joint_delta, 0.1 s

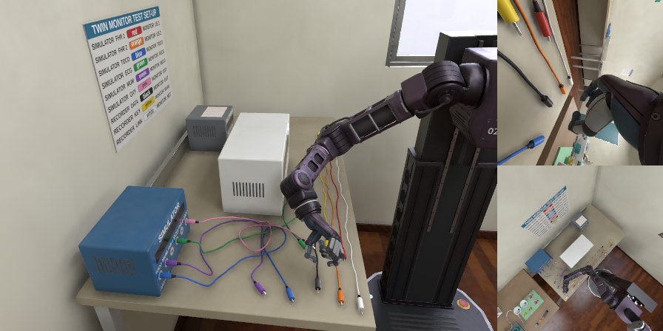R joints -24 48 32 89 105 -59 -130, 391 -455 68, 73 -18 -66, 24 97 0, 12, tips 14 22 90, 15 57 91, 5 37 62, -8 34 55, -18 32 50. Torso joints 709. Base. Camera 976 -518 666, -86 -14 -49, -14 99 -4

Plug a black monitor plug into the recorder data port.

R523485478460500496461501t500500500i500500500m500500500r500500499l500500500 B500500500
